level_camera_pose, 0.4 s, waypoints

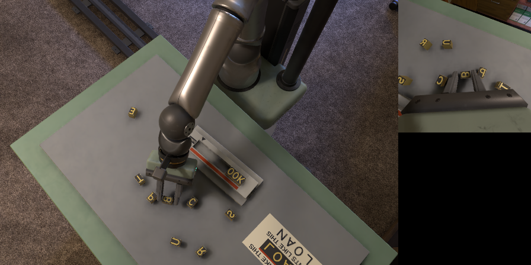R -77 848 162, -13 81 -57, -97 0 23, 32. Base. Camera 1747, 0 93 37, 100 0 0
R481712291487581443403500523032 B500500500

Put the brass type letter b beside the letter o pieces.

R481711291487581443402500522000
